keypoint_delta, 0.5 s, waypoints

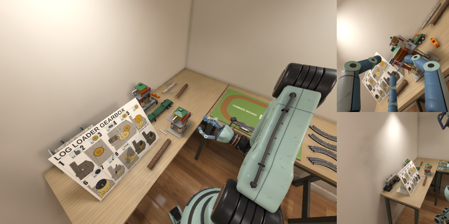R 193 547 416, -79 -4 61, -3 100 2, 59, tips 0 -38 147, 33 19 147, -32 19 146. Base. Camera 719, 0 74 67, 100 0 0

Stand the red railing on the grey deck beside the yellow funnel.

done
